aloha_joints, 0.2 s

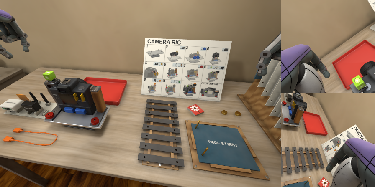R joints 154 83 -83 120 114 -85 4, 388 -273 320, 0 0 -100, 76 64 0, 22, tips 15 21 124, 15 72 125, 6 43 74, -10 40 66. L joints 120 67 -51 92 83 -91 12, 538 364 313, 0 -3 -100, -98 18 0, 22, tips 15 -21 124, 15 -73 125, 6 -43 74, -10 -40 66. Torso joints 370. Base. Head 0 40. Camera 190 -1 439, 77 0 -64, 0 -100 0
[2.096, 1.173, -0.898, 1.599, 1.456, -1.593, 0.213, 0.23, 0.015, -0.021, 0.124, 0.015, -0.073, 0.125, 0.006, -0.043, 0.074, -0.010, -0.040, 0.066, 2.687, 1.449, -1.442, 2.090, 1.984, -1.486, 0.067, 0.23, 0.015, 0.021, 0.124, 0.015, 0.072, 0.125, 0.006, 0.043, 0.074, -0.010, 0.040, 0.066, 0.370, 0.000, 0.000, 0.000, 0.000, 0.698]

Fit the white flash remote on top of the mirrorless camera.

[2.095, 1.175, -0.897, 1.599, 1.457, -1.592, 0.212, 0.23, 0.015, -0.021, 0.124, 0.014, -0.072, 0.125, 0.006, -0.043, 0.074, -0.010, -0.041, 0.066, 2.688, 1.448, -1.442, 2.091, 1.984, -1.487, 0.069, 0.23, 0.015, 0.021, 0.124, 0.016, 0.073, 0.125, 0.006, 0.043, 0.074, -0.010, 0.040, 0.066, 0.370, -0.006, 0.027, -0.012, 0.000, 0.698]
